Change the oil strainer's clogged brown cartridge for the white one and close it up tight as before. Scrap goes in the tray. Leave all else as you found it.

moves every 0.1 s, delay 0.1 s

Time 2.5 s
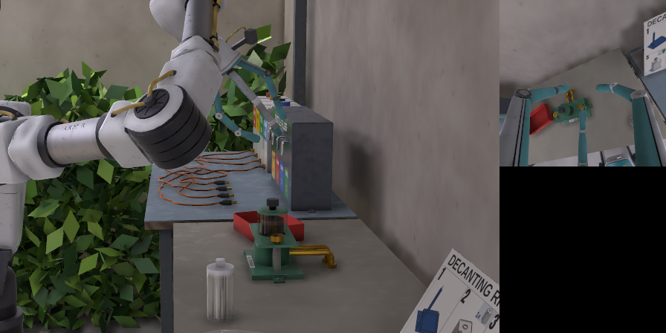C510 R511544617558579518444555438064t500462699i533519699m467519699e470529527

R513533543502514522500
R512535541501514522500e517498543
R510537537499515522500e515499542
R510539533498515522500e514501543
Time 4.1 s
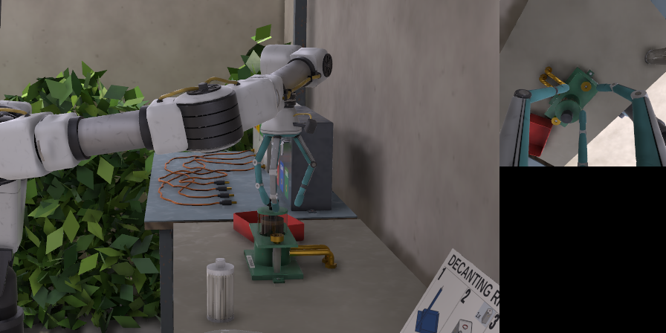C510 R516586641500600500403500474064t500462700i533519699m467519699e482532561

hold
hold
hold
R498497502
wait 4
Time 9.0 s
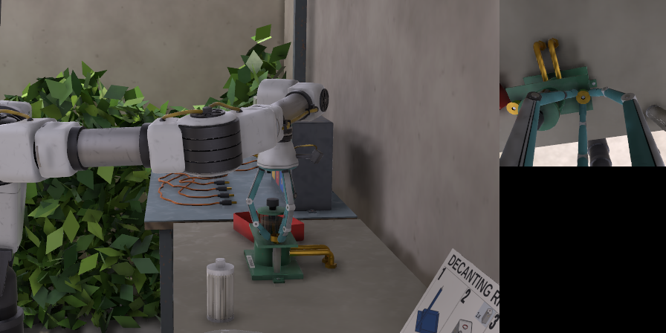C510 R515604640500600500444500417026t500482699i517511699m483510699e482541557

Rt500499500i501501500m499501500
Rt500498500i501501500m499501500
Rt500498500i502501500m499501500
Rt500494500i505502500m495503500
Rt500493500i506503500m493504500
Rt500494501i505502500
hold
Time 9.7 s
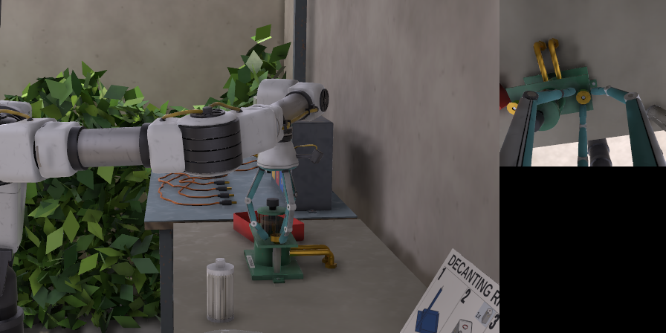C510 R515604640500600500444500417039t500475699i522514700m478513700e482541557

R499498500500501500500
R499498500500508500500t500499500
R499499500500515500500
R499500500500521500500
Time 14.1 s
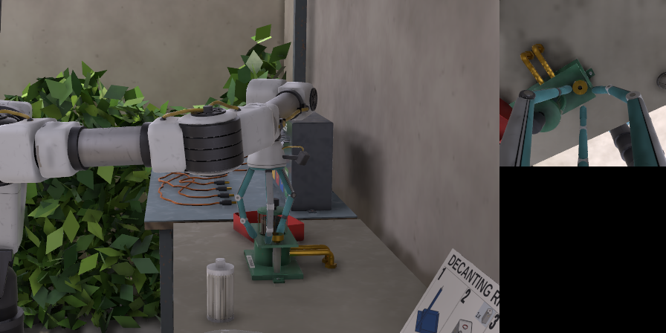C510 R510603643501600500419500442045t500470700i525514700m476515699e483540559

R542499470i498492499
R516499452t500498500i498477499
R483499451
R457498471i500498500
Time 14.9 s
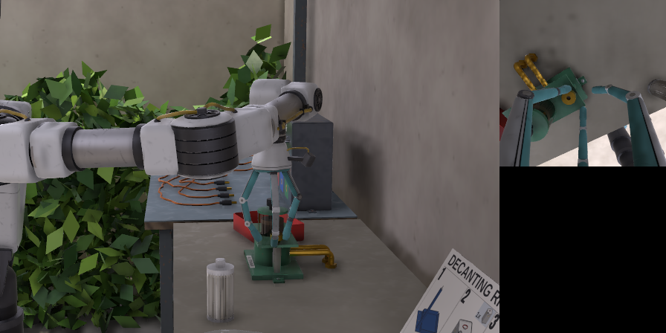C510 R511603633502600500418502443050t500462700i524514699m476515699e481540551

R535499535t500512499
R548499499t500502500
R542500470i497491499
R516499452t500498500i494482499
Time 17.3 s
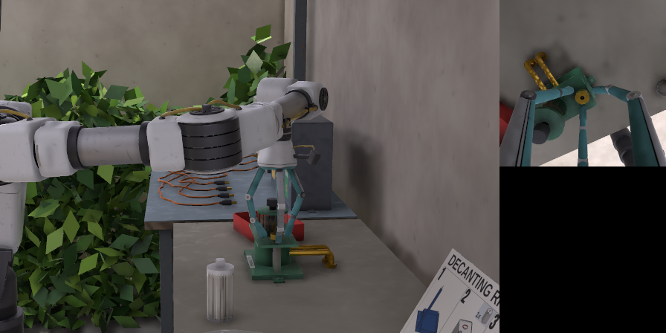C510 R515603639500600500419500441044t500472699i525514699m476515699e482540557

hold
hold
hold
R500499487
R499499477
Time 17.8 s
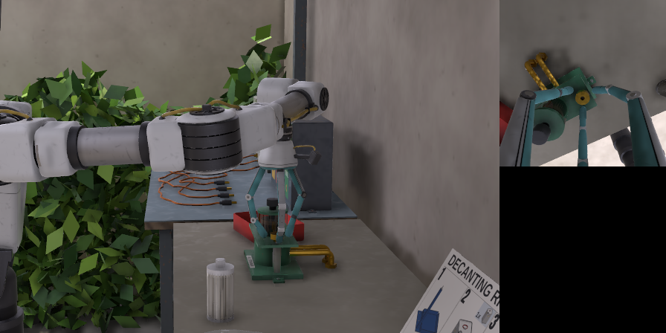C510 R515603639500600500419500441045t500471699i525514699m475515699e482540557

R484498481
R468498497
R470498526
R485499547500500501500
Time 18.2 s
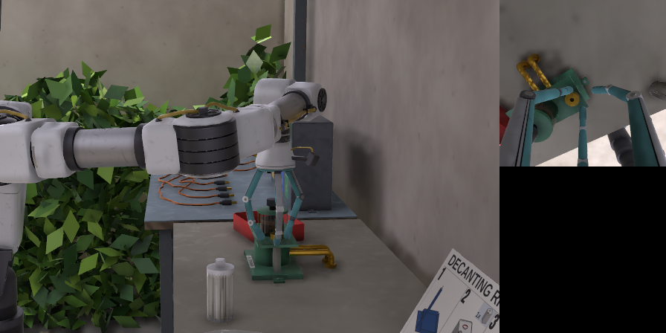C510 R513603634501600500419501441045t500471699i525514699m475515699e481540551

R512499548t500513498
R539499532t500510498
R549499498t500502500
R542499470t500499501i499492500
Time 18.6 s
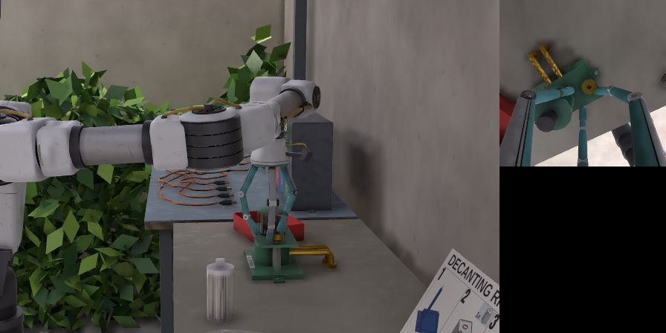C510 R512603646500600500419499442048t500473699i524525700m475515699e483540563

R517499452t500498501i500477500
R484499451i498490499e490499446
R456498471t500499500i500497500e492500459
R446499497i500501500m512506500e496499482
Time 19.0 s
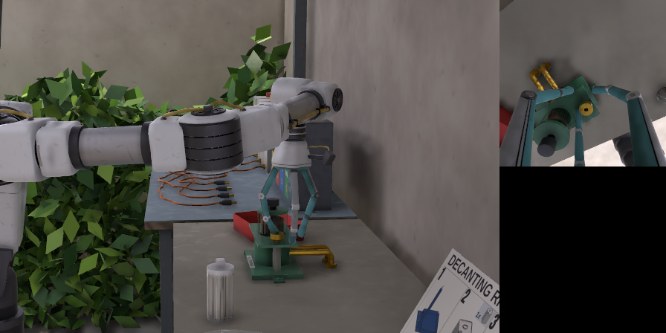C510 R521603637500600501419500442050t500472700i525513699m462505700e482540556

R460499528m514504499
R484499551m503501500
R509499553t500511499
R536499535t500511498m498500500
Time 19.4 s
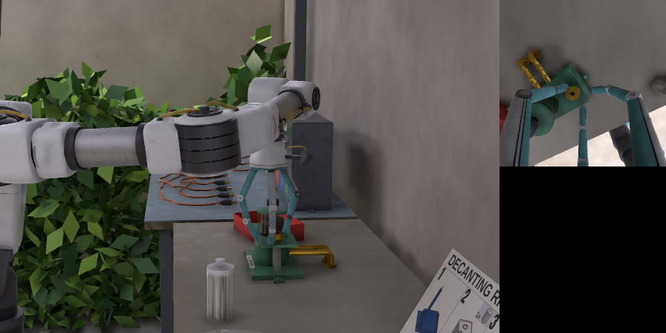C510 R510603638501600501418501443049t500463701i524514699m477515699e482540554

R547499499t500502500
R542500470t500499500i497492499
R516499457i496477499
R485499459t500499500i498493499
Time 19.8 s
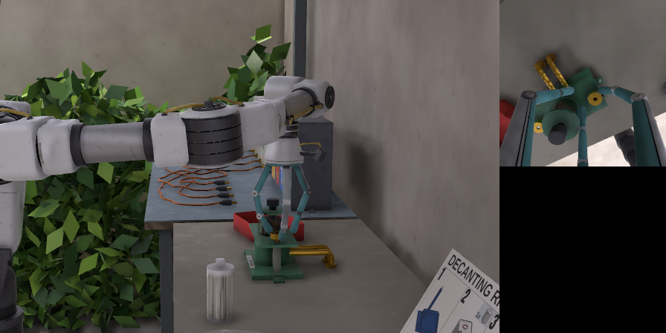C510 R520603644499600500418499442047t500472699i527519700m475515700e483539563

R473498483i501498500
R477499506m511502499
R488499518m510499498
Ri500501500m503500500
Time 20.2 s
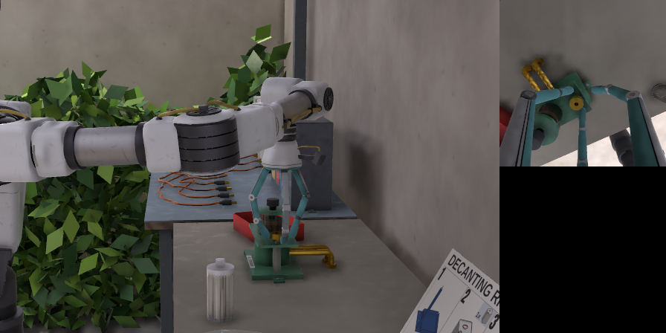C510 R516602635500600501419501442045t500472699i525513699m473514700e482540554

Rm500501500
hold
hold
hold
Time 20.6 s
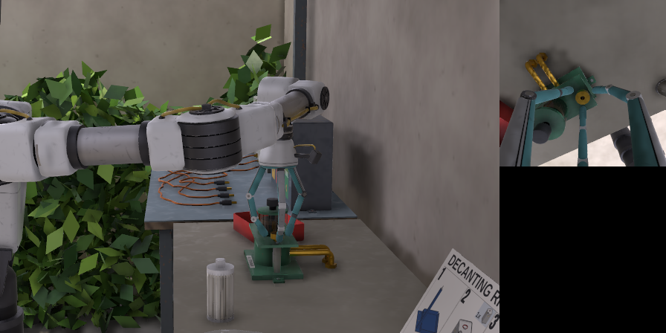C510 R515603639500600500419500442044t500472699i525514699m476514699e482540557

Rt500505500i496498500m504498500
hold
Rt500505500i496498500
Rt500505500i496498500m504498500
Rt500505500i496498500
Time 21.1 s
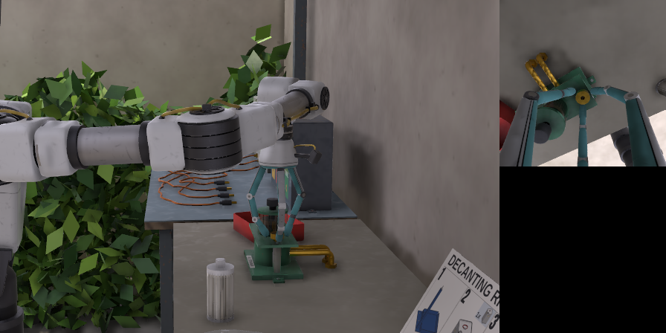C510 R515603639500600500419500442035t500477699i521512699m479512699e482540557

Rt500505500i496498500m503498500
Rt500505500i496498500m503498500
Rt500499500i500499500m504498500
Rt500504499i496497499m504497499
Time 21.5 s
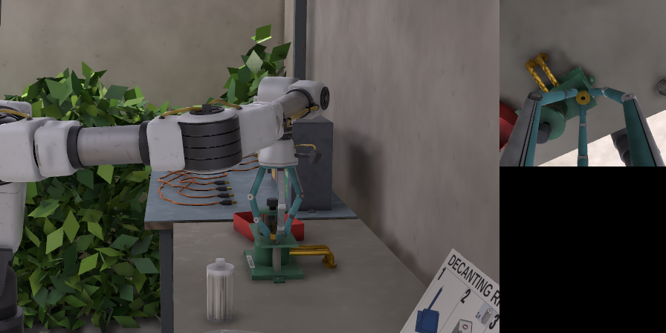C510 R515602639500600500419500442027t500482700i517510700m482511699e482540557

Rt500510496i489493496m510494496
Rt500514495i484492494m514492494
hold
Ri485491495m514491495
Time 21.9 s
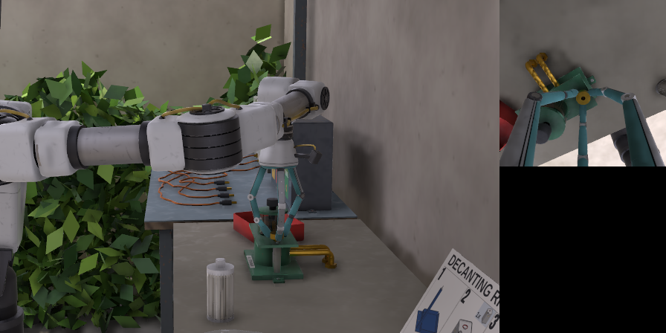C510 R515603639500600500419500442024t500483699i516510699m483510699e482540557

R498499500
Rm515491495
Ri485490494
Rm516491494
Rt500513496i484490494
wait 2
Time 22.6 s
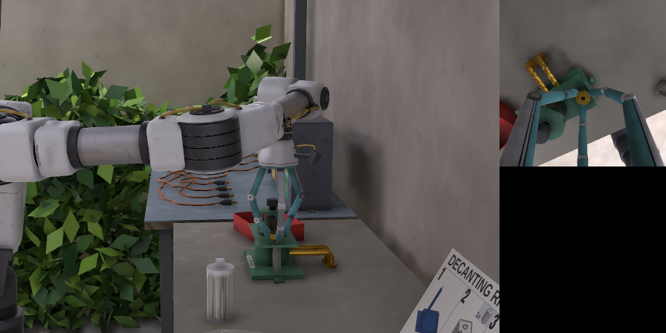C510 R515603639500600500419500442024t500483699i516509699m483510699e482540557

R499497500
R499495500
R499494501
R498493501
hold
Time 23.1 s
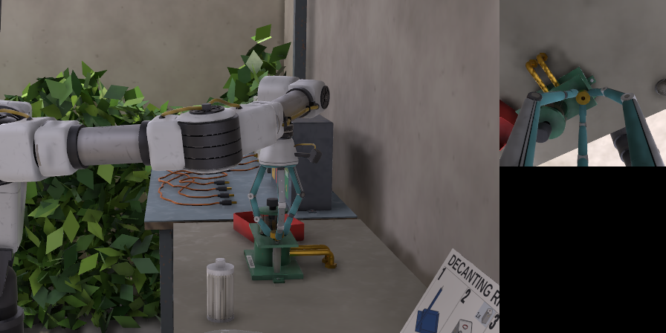C510 R515602639500600500419500442024t500483699i516509699m483510699e482540557

hold
hold
hold
R497489500
R493481500
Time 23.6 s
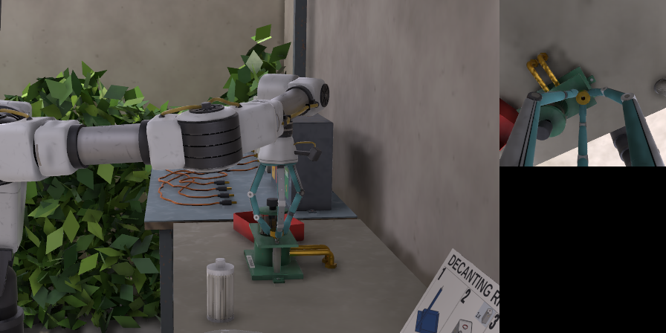C510 R515601639500600500419500442024t500483699i516509699m483510699e482539557

R479478498
R463482497
R446490495
R436499494
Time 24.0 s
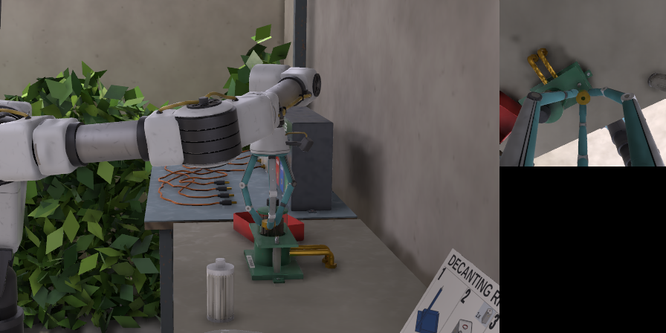C510 R509596639500600500419500442024t500483699i516509699m483510699e482537555

R435514494e496505480
R440531495e497514483
R454547496499500501500
R467557497
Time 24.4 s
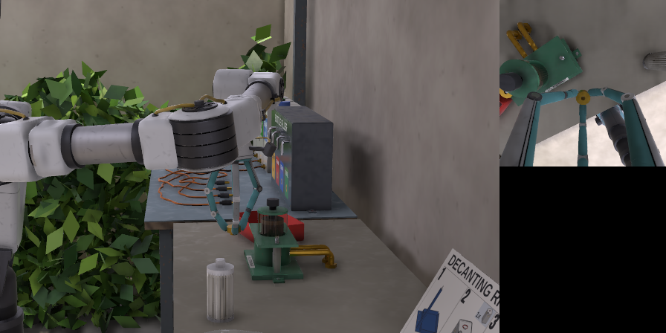C510 R490600637501600500419501442024t500483699i516509699m483510699e480538550

R481557499
R489550500
R494539501
R497528501
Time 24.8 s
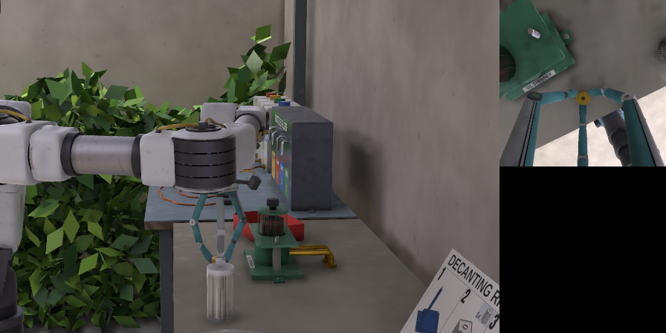C510 R484617636500600500419500442024t500483699i516509699m483510699e481546548

R498517500
hold
hold
hold
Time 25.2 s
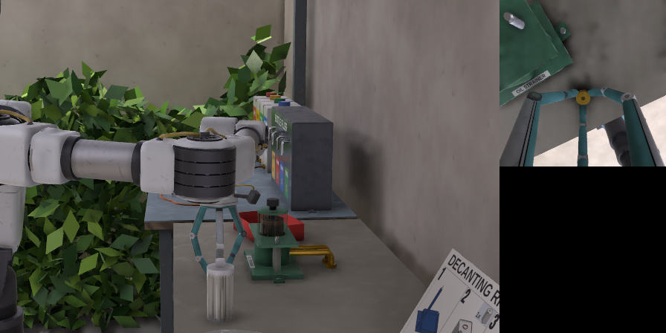C510 R484623636500600500419500442024t500483699i516509699m483510699e480550548

Rt500509498i487492496m512493496
R499500501t500503499i496497499m504498499
Rt500499500i501500500m499500500
Rt500499500i501501500m499501500
Rt500499500i501501500m499501500
Rt500498500i502501500m498501500
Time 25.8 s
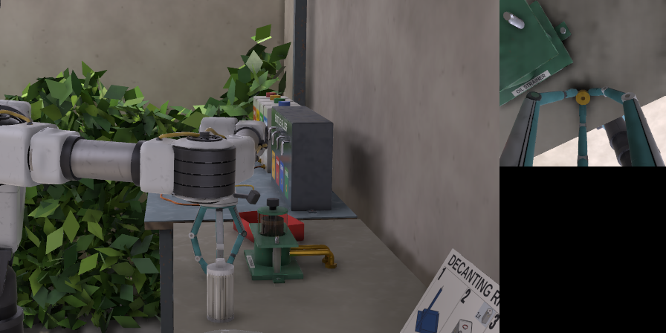C510 R484623636500600500419500442028t500481699i517510699m482511699e480550548

Rt500494500i505503500m495503500
Rt500493500i505503500
Ri504502500
hold
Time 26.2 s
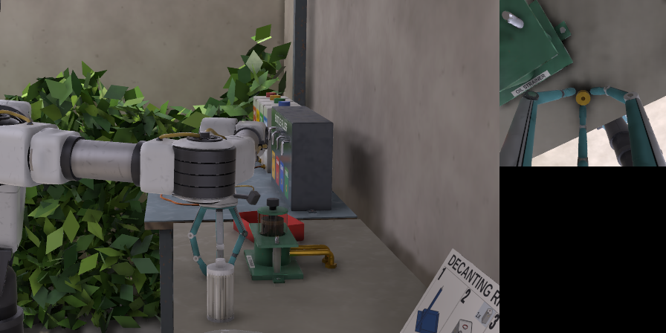C510 R484623636500600500419500442039t500475699i522513699m477513699e480550548

hold
hold
R499489501t500498500i501501500m499501500
R499477501500499500500
R499460502500495500500
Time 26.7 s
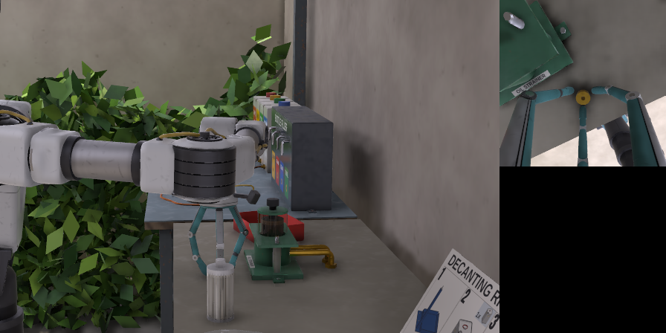C510 R484622636500600500419500442043t500472699i524514700m476514699e480550548

R500448502500491500500i501500500m499500500
R502438505500487500500
R504433508500485500500
R507431513500484500500
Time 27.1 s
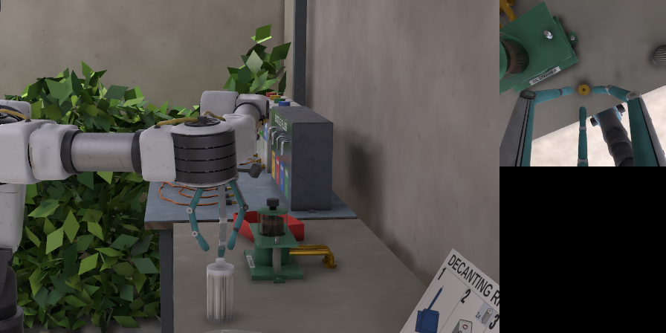C510 R484607637500600500424500435045t500471699i525514700m475514699e481544549

R510432519500484500500e501465520
R516437528500484500500
R521445536500484500500e500462537
R527458545500484500500e500466547
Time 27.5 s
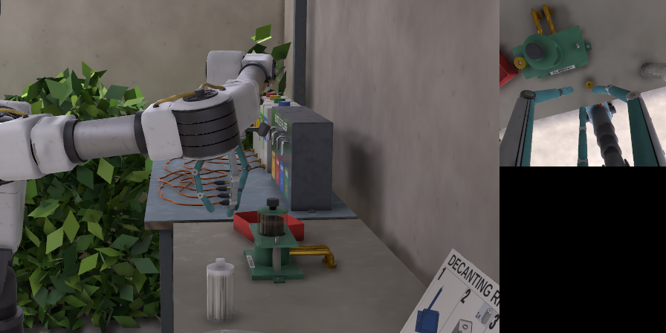C510 R488587643500600500436500423045t500471699i525514700m475514699e481533555

R532471552500484499500e499473552
R535486556500484499500
R537498558500484499500
R536513556500484499500
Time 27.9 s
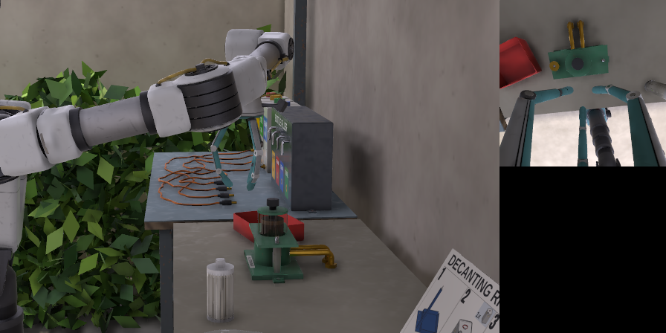C510 R498579658499600500450499413045t500471699i525514700m475514699e481524570

R533526553501484499500
R527540543501484499500
R520550532501485499500
R512550520501488499500
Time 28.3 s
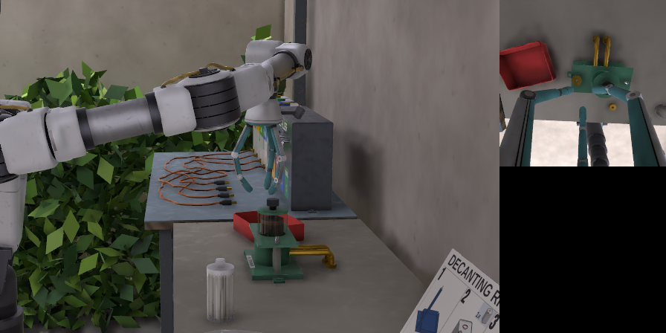C510 R508587673499600500466499406045t500471699i525514700m475514699e481527588

R506546511501491499500
R502535505
R500527502500497499500
hold
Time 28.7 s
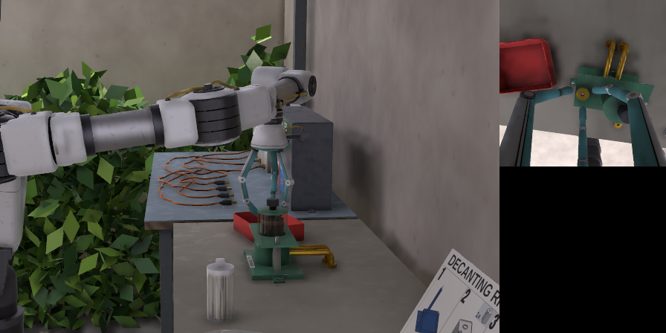C510 R511600677499600500475500403045t500471699i525514700m475514699e481535593

R498508501
hold
hold
hold
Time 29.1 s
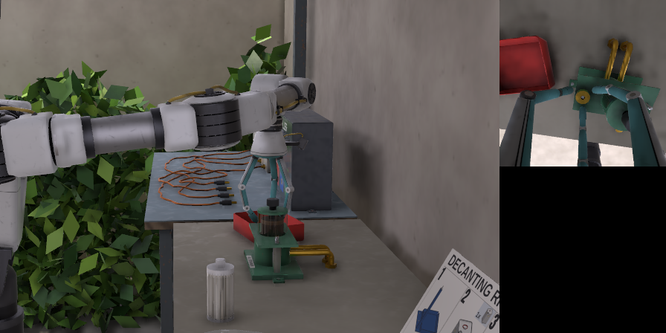C510 R511604677500600500476500403045t500471699i525514700m475514699e482537592

hold
Rt500504500i495498500m504498500
hold
Rt500504500i496497500m504498500
Rt500504500i496497500m504498500
Rt500504500i496497500m503498500
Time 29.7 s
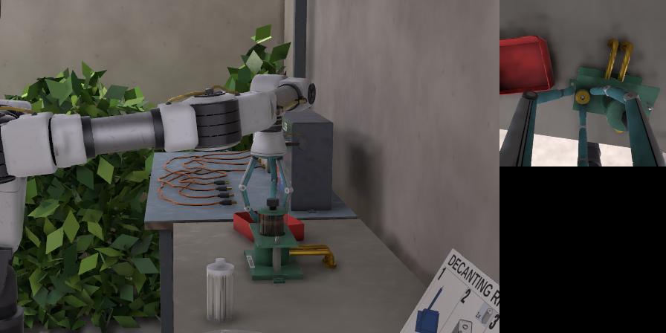C510 R511604677500600500476500403036t500475699i520512700m479512699e482537592

Rt500504500i495498500m503498500
Rt500504500i495498500m503498500
Rt500504501i499500500m503498501
Rt500501500i498499499m501500500
Rt500509497i486492495m512493496
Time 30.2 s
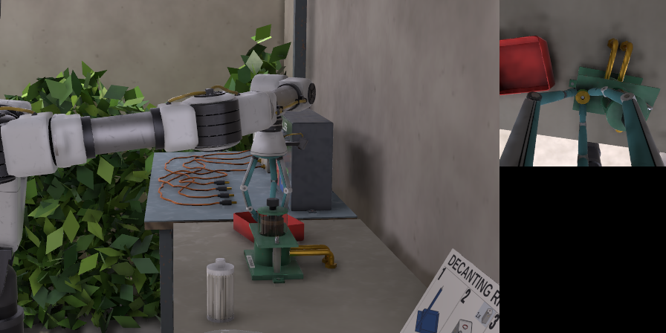C510 R511603677500600500476500403027t500481700i517510700m483510700e482537592

Rt500516493i476486490m520488491
Rt500517494i476486490m521487491
hold
Rt500515495i477487491m520488492
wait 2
R499498501500481500500
R499498501500461500500
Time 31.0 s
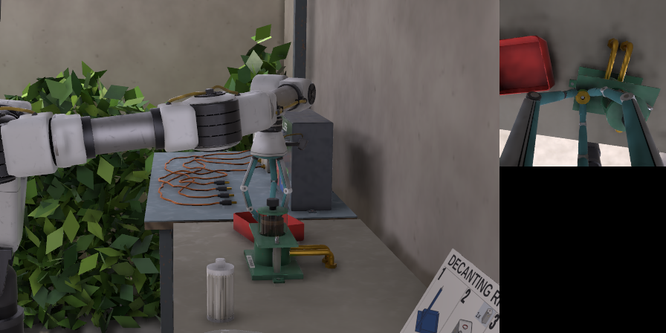C510 R511604677500600500476500403024t500482698i516509699m484510699e482537592

R499499501501444500500
R498499501501440500500i480485491m522490491
R498499500501454500500
R498499500500472500500
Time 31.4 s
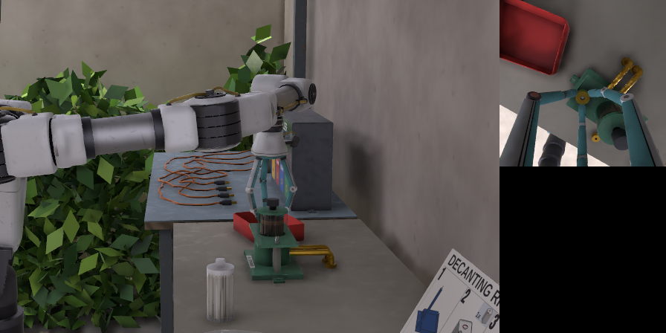C510 R511604677500600500528501404024t500482698i514510699m483508699e482537592

hold
hold
Rm522491492
hold
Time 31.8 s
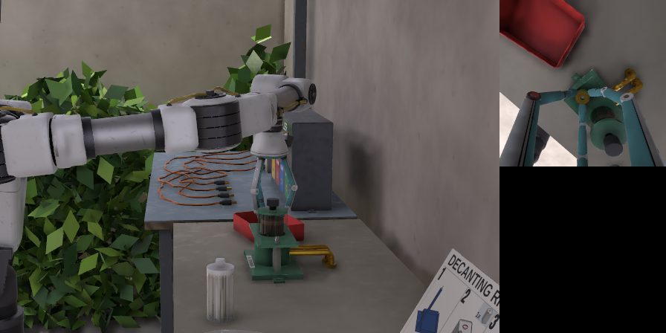C510 R511604677500600500544501410024t500482698i515509699m484508699e482537592

Rt500512496i484489493m516493494
Rt500504499i494496498m505497498
Rt500499500i500501500m499500500
Rt500499500i501501500m499500500
Rt500498500i501501500m499501500
Rt500498500i501501500m498501500
R499499501t500495500i506503500m495503500
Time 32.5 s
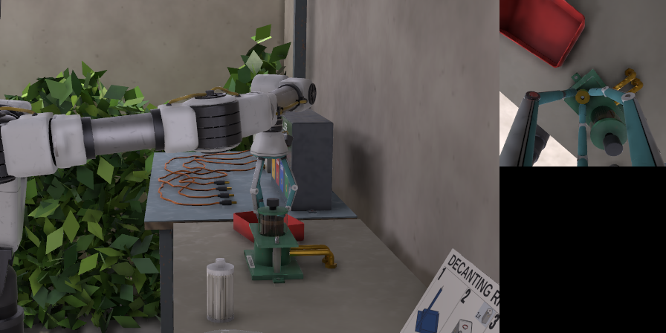C510 R511604677499600500544501410029t500479699i518511700m482510699e482537592

Rt500493500i507504499m494504500
Ri506503500
hold
R499499501500501499500
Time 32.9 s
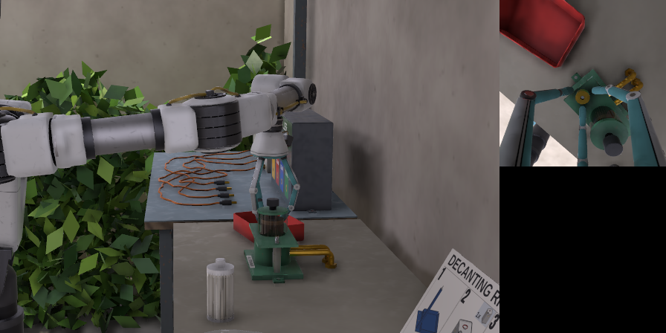C510 R511604677499600500544501410044t500472699i524515699m476514699e482537592

R499499501500508499500t500499501
R499499501500515500500
R499499500500522500500
R501500499500524500500
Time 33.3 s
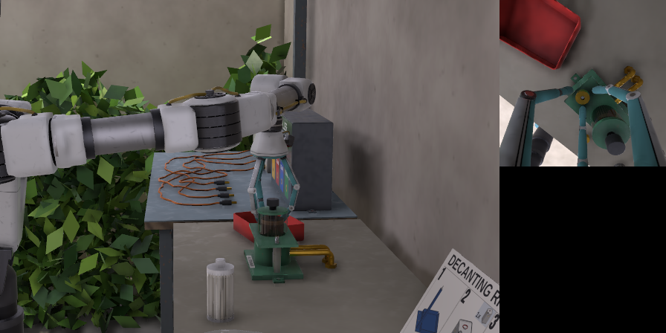C510 R511604677500600500536500407045t500471700i525515700m476514699e482537592

R511500495500522500500
R519500488500518500500
R507499477500512500500
R486499472
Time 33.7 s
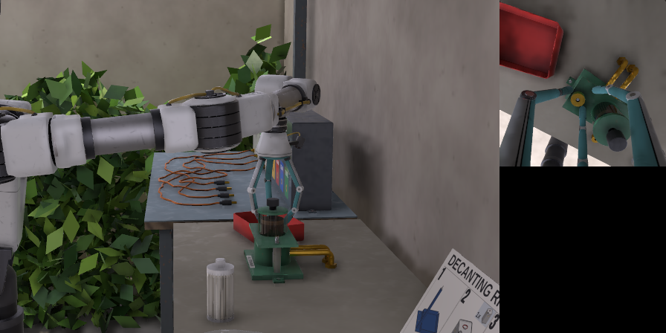C510 R515604675500600501514501401045t500471700i525515700m476514699e482537592

R463499488
R453499512499501500500t500506499
R466499536t500515498
R494499551t500509498
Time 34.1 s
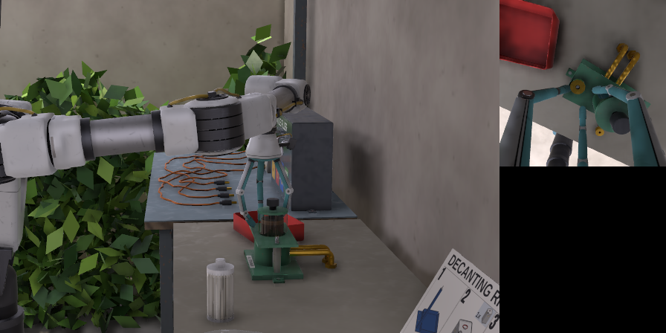C510 R506604672500600501510501400046t500469700i525515700m476514699e483537585

R526500543t500501500
R546500524t500498500i500493499
R545499493i497485499
R532499463t500499500i499494499
